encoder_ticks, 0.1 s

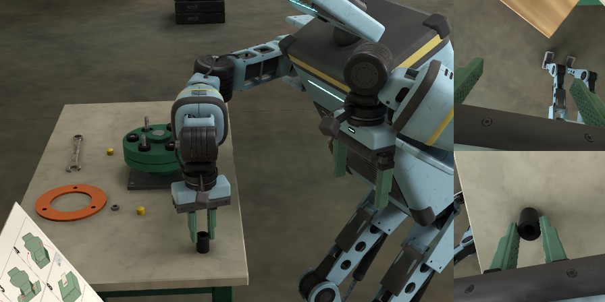R joints 122 -12 -97 54 96 -86 -16, 540 115 40, 0 -1 -100, 99 -14 0, 27. L joints 152 78 -89 118 -66 116 -134, 361 393 250, 0 0 -100, 0 -100 0, 110. Torso joints 377. Base. Camera 993 1224 817, -38 -82 -44, -90 43 -2
3433,1908,948,2663,3141,1070,1865,27,3781,2931,1040,3394,1295,3363,526,110,377,0,0,2048

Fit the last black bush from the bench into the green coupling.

3443,1915,956,2676,3144,1060,1870,22,3782,2931,1041,3394,1296,3363,527,110,377,0,0,2048
